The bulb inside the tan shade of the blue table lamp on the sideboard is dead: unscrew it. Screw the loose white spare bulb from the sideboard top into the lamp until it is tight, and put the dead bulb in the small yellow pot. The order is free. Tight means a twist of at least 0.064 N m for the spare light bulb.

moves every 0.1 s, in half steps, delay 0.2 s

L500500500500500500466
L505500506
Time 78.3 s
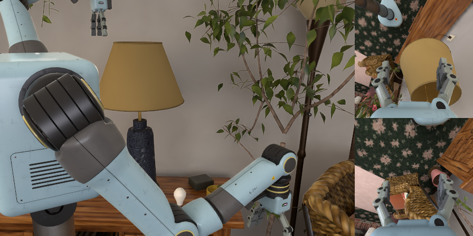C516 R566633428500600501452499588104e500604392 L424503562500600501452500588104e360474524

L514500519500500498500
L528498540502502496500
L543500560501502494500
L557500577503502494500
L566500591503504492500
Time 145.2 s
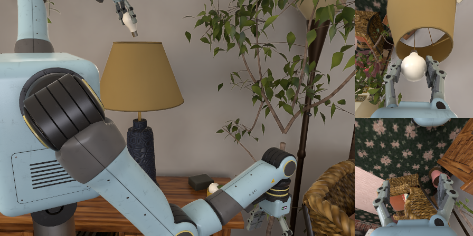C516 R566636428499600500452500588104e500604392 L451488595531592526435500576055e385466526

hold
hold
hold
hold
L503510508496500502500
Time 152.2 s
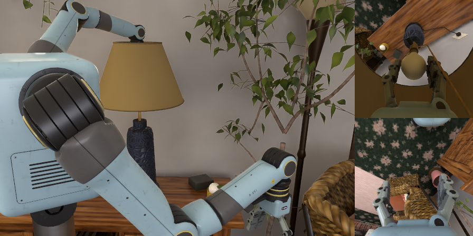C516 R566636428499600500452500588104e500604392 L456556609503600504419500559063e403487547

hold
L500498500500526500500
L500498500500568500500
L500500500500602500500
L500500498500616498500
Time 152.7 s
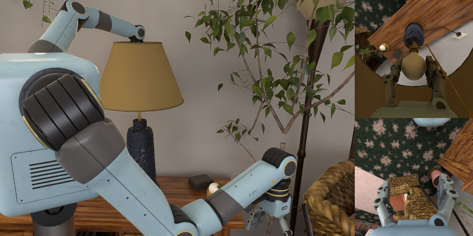C516 R566636428499600500452500588104e500604392 L455557609503600504427500568055e403487547

L500500498500594498500
L500498498500550500500
hold
hold
hold
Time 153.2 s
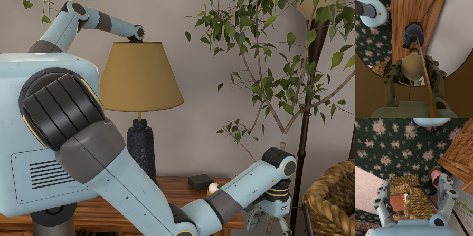C516 R566636428499600500452500588104e500604392 L455557609505600501488499599055e403487547

hold
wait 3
L500498498500496500510
L500498498500484500508
L500498498500448500500
L500498498500414500500
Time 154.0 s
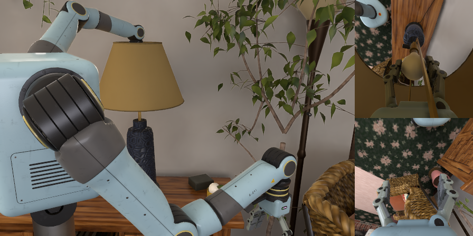C516 R566636428499600500452500588104e500604392 L456557609505600501484499599064e403487547

L498500500500394500500
L498500500500396500500
L500500498500432500500
L500498498500472500500
hold
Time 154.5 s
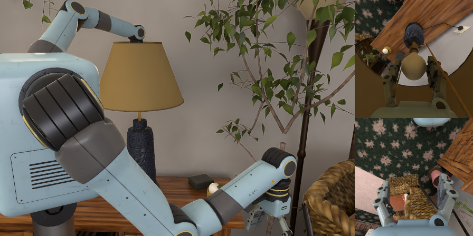C516 R566636428499600500452500588104e500604392 L456557609503600504421500561064e403487547

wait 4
L500500500
hold
hold
hold
L498500500500500500489
hold
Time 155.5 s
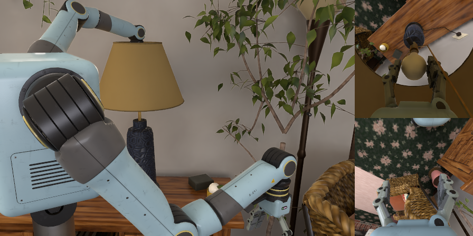C516 R566636428499600500452500588104e500604392 L456557609503600504420500559064e403487547

hold
hold
L500500498500524500500
L500500498500568500500
L500500498500602500500
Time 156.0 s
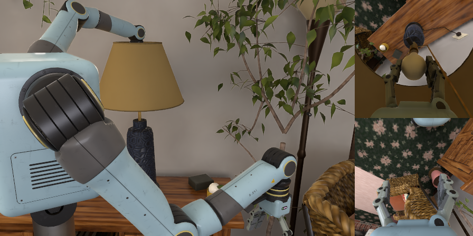C516 R566636428499600500452500588104e500604392 L455557609503600504420500560056e403487547

L500500498500616500500
L500500498500594500500
L500500498500550500500
hold
hold
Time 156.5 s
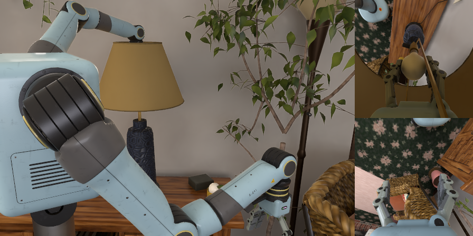C516 R566636428499600500452500588104e500604392 L455557609505600501487499599056e403487547

hold
L500500498498494500510
L500500498500484500508
L500498498500450500500
L498498500500414500500
L498498500500392500500
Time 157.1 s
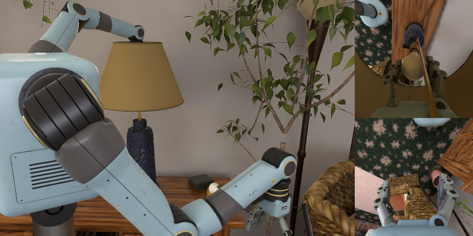C516 R566636428499600500452500588104e500604392 L456557609504600501481499598064e403487547

L498500500500396500500
L500498500500432500500
L500498498500472500500
hold
hold
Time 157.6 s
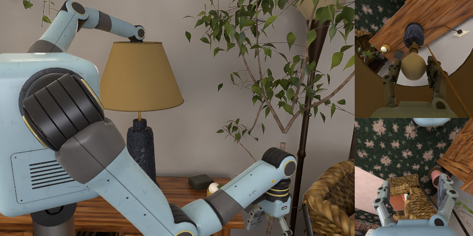C516 R566636428499600500452500588104e500604392 L455557609503600504420500560064e403487547

hold
L500500500500500500489
hold
hold
hold
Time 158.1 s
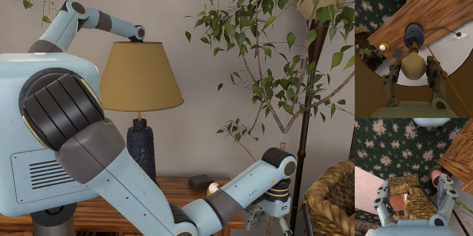C516 R566636428499600500452500588104e500604392 L456557609503600504419500559056e403487547

L498500500500524500500
L500500500500568500500
L500500498500604500500
L500500498500616500500
L500500498500594500500
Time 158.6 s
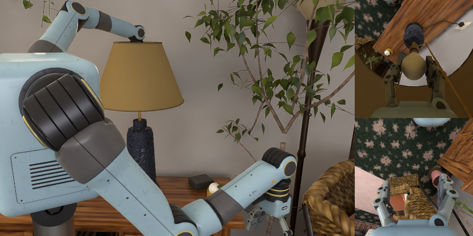C516 R566636428499600500452500588104e500604392 L456557609504600503448500586055e403487547

L500500498500550498500
hold
hold
L500500498500500500500
L500500498500500500508
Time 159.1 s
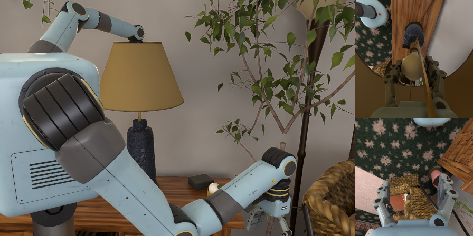C516 R566636428499600500452500588104e500604392 L456557609505600501488500599055e403488548

L500500500500494500500
L500500500500482500500
L500498500500448500500
L498498498500414500500
L498498498500394502500
L498498500500398502500
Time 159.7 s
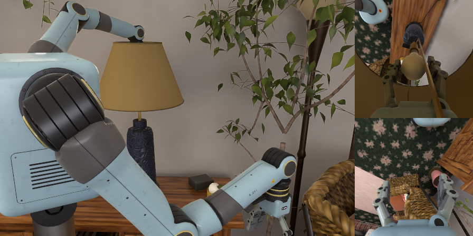C516 R566636428499600500452500588104e500604392 L456557609505600502465500594064e403487547

L500498500500432500500
hold
hold
L498500498500500500500
hold
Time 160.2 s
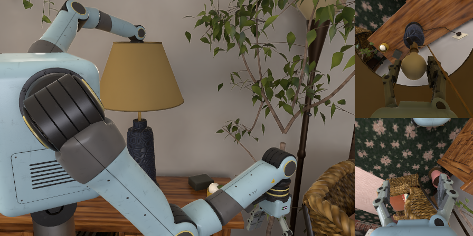C516 R566636428499600500452500588104e500604392 L456557609503600504420500559064e403487547

hold
L500498500500500500489
hold
L498500498
hold
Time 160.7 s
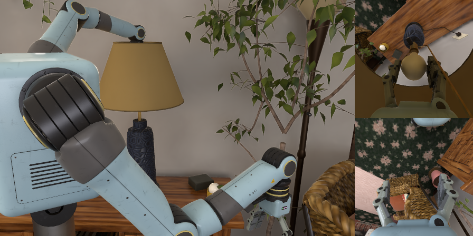C516 R566636428499600500452500588104e500604392 L456557609503600504419500559060e403487547

L498500498500526500500
L498500498500568500500
L498500498500602500500
L498500498500616500500
L498500498500594500500
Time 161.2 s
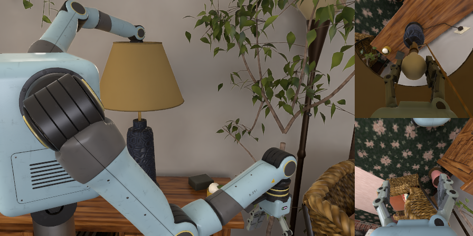C516 R566636428499600500452500588104e500604392 L456557609504600503440500580055e403487547

L498500498500550500500
hold
hold
hold
L498500498500494500510
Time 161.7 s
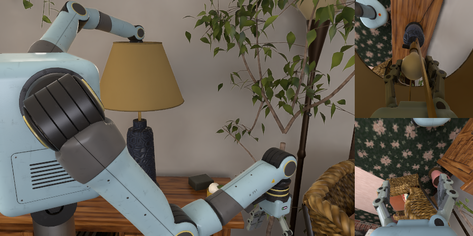C516 R566636428499600500452500588104e500604392 L456557609505600501489499599055e403488548

L498500498500482500508
L498498498500448500500
L500498500500414500500
L500498500500394500500
L500500500500396500500
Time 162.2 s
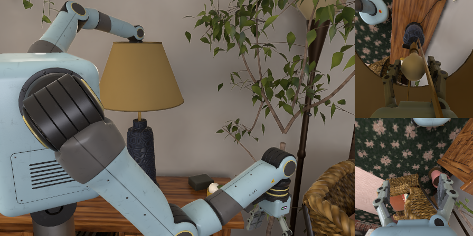C516 R566636428499600500452500588104e500604392 L455557609504600502466500594064e402487547

L500498498500432500500
L500498498500472500500
hold
hold
L498500500500500500489
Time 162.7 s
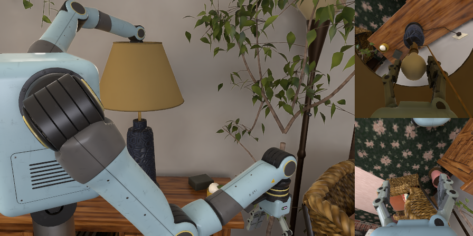C516 R566636428499600500452500588104e500604392 L455557609503600504419500559064e403487547

hold
hold
hold
L500500500500508500500
L500500500500546500500
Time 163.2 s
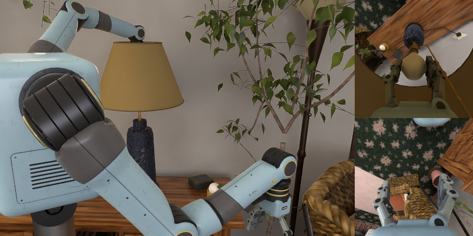C516 R566636428499600500452500588104e500604392 L455557609503600504419500559056e403487547

L500500498500588500500
L500500498500612500500
L500500498500610500500
L500500498500572500500
L500500498500530500500
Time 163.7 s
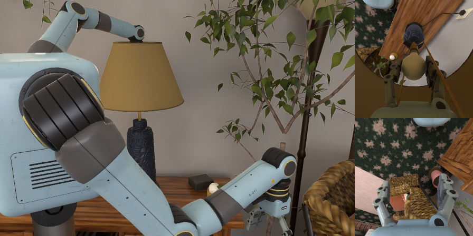C516 R566636428499600500452500588104e500604392 L455557609504600502467500594056e403488548

hold
hold
L500500498500494500510
L500500498500482500508
L500500500500448500500
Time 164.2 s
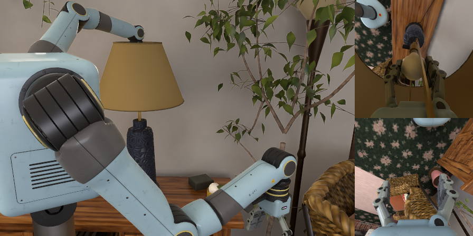C516 R566636428499600500452500588104e500604392 L455557609505600501488500599056e403488548

L500498500500414500500
L498498500500394500500
L498498500502398500500
L498498498500432500500
L500498498500472500500
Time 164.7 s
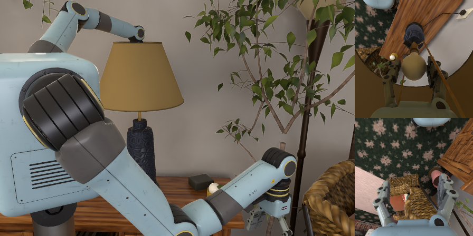C516 R566636428499600500452500588104e500604392 L455557609504600503434500575064e403487547

hold
hold
hold
L500500498500500500488
hold
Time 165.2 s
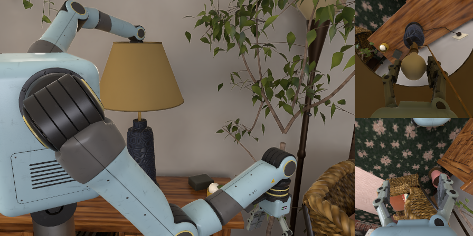C516 R566636428499600500452500588104e500604392 L455557609503600504420500560064e403487547

hold
L498498500
L498498500500524500500
L498500500500568500500
L500500500500602500500
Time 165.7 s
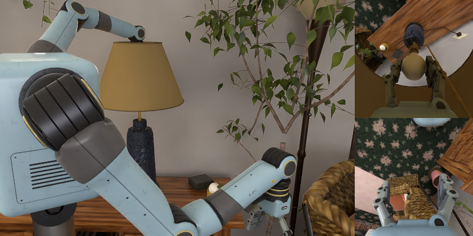C516 R566636428499600500452500588104e500604392 L455557609503600504423500563055e403487547

L500500500500616500500
L500500500500594500500
L500500498500550500500
hold
hold
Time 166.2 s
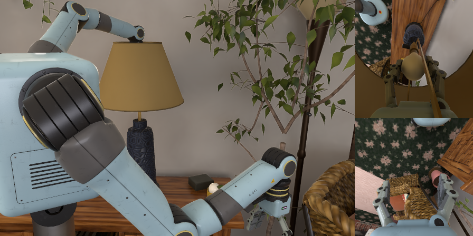C516 R566636428499600500452500588104e500604392 L455557609504600501488499599055e403488548

L500498498500494500510
L500498500500484500508
L500498500500450500500
L500500500500414500500
L498500498500392500500
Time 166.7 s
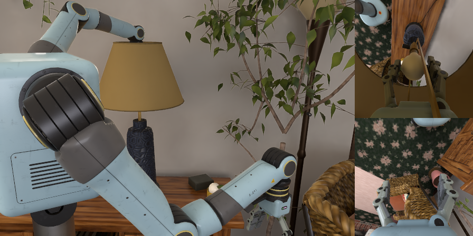C516 R566636428499600500452500588104e500604392 L455557609504600502474500597064e403488548

L498498498500396500500
L498498498500432500500
L500498500500472500500
L500500500
hold
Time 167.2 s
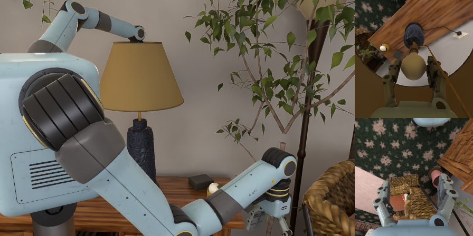C516 R566636428499600500452500588104e500604392 L455557609503600504419500559063e403487547

hold
L498500498500500500489
hold
hold
L500498500
L500498500500526500500
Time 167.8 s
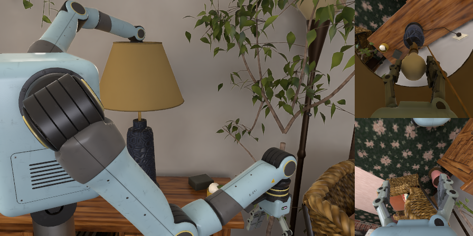C516 R566636428499600500452500588104e500604392 L455557609503600504419500559056e403487547

L500498500500568500500
L500498500500602500500
L500498500500616500500
L500498500500594498500
L500498498500550498500
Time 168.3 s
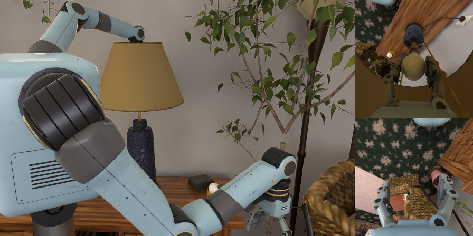C516 R566636428499600500452500588104e500604392 L455557609504600502457500590055e403488548

hold
hold
L500498498500500500500
hold
L500498498500496500510
L500498498500492500508
